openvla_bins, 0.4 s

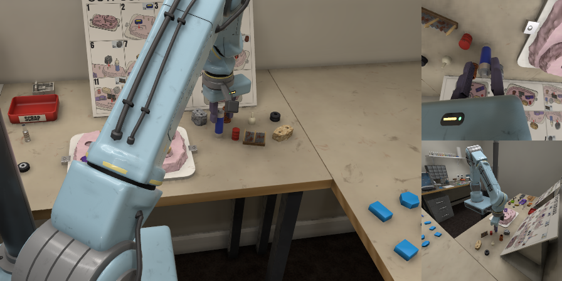R 12 -55 1005, -5 79 61, -86 27 -42, 32. Camera 631, 4 -79 -61

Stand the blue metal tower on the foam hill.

128 128 128 128 128 128 51
